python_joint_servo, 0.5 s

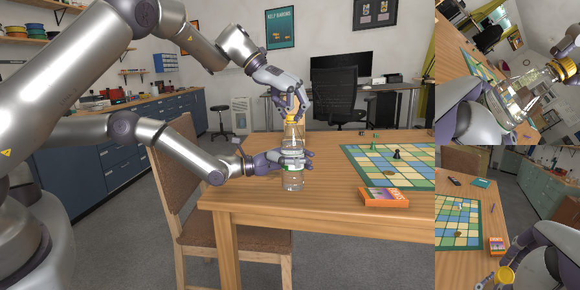R joints -13 47 74 -66 68 130, 691 -277 970, 30 4 -95, 13 -99 0, 24, tips 17 31 137, 24 71 138, 5 71 138, -11 28 71. L joints -33 96 46 -13 -41 86, 692 -322 848, 17 -98 5, -99 -17 1, 8, tips 17 -42 133, 25 -74 136, 6 -60 134, -13 -69 132. Camera 123 -700 1099, 57 78 -28, 79 -61 -10
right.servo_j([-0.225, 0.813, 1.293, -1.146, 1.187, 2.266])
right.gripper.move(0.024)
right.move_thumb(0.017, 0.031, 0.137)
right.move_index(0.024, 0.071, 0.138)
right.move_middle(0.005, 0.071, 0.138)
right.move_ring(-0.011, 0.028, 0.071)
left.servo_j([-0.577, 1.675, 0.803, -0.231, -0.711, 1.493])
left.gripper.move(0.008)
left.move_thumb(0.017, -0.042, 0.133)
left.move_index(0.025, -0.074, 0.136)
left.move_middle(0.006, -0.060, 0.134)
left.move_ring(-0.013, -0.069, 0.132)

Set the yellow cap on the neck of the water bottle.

right.servo_j([-0.259, 1.093, 0.726, -1.013, 1.617, 2.331])
right.gripper.move(0.009)
right.move_thumb(0.019, 0.049, 0.132)
right.move_index(0.023, 0.060, 0.135)
right.move_middle(0.005, 0.063, 0.135)
left.servo_j([-0.575, 1.680, 0.798, -0.236, -0.711, 1.501])
left.gripper.move(0.000)
left.move_thumb(0.017, -0.058, 0.128)
left.move_index(0.027, -0.069, 0.135)
left.move_middle(0.005, -0.056, 0.132)
left.move_ring(-0.014, -0.066, 0.131)
